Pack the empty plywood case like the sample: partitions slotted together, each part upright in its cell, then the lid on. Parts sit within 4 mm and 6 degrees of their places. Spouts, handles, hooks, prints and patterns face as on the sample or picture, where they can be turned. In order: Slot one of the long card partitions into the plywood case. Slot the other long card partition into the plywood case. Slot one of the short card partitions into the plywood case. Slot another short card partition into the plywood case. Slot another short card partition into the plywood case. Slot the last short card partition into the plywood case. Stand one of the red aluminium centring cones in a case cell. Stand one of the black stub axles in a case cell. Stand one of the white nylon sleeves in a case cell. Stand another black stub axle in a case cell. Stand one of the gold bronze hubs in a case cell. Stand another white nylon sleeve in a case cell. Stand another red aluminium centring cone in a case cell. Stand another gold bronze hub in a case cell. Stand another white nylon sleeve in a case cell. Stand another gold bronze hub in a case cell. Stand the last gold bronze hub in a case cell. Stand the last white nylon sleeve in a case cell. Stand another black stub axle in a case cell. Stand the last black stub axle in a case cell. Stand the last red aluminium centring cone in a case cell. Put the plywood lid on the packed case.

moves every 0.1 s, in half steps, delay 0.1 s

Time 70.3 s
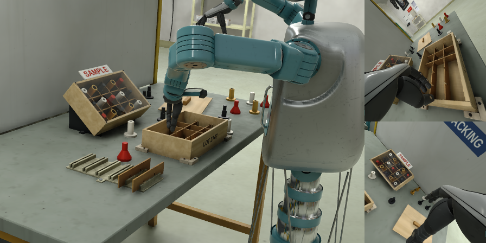C518 R535574757500600500405500531096t515488623i521606624m504606625e622550775 L500634643498600502521502402015t515468625i524439625m507438625e513555554

L467504426498462499500e533514440
L467510426498464499500e533514445
L467514426500464500500e534514447
L466516428501464498500
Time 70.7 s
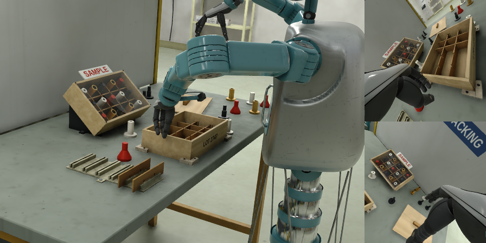C518 R535574757500600500405500531096t515488623i521606624m504606625e622551775 L492636627499600501548502412015t515468625i524439625m507438625e520558541

L466512428498464499500
L467514426498464499500
L467512426500464500500
L467514426500464500500
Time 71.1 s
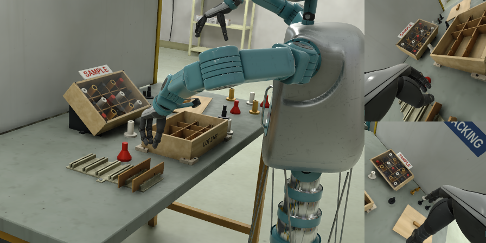C518 R535574757500600500405500531096t515488623i521606624m504606625e622550775 L485639611499600501570501428015t515468625i524439625m507438625e528562532

L468514429498464499500
L469512432498466499500
L474510445500472500500
L480510456500478500500
